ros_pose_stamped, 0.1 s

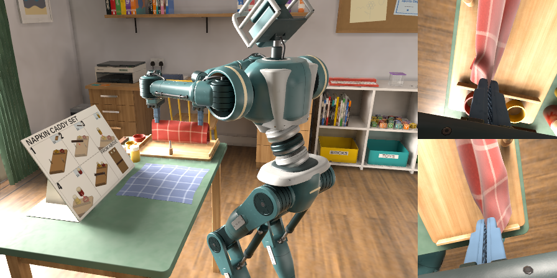R 430 40 128, 1 0 -100, 63 -78 1, 2. L 598 173 129, 0 0 -100, -63 78 0, 2. Base. Camera -783 952 611, 73 -58 -35, -62 -78 -1
right_pose: {position: {x: 0.4298, y: 0.0396, z: 0.1276}, orientation: {x: 0.943, y: 0.332, z: 0.002, w: 0.002}}
right_gripper: {position: 0.0021}
left_pose: {position: {x: 0.5975, y: 0.1732, z: 0.1287}, orientation: {x: 0.333, y: -0.943, z: 0.002, w: 0.000}}
left_gripper: {position: 0.0024}
base: {forward: 0.0000, left: 0.0000, turn_left: 0.000}

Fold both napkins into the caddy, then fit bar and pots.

right_pose: {position: {x: 0.4190, y: 0.0526, z: 0.1077}, orientation: {x: 0.943, y: 0.332, z: 0.003, w: 0.002}}
right_gripper: {position: 0.0050}
left_pose: {position: {x: 0.5873, y: 0.1870, z: 0.1090}, orientation: {x: 0.332, y: -0.943, z: 0.002, w: 0.000}}
left_gripper: {position: 0.0056}
base: {forward: 0.0000, left: 0.0001, turn_left: 0.000}
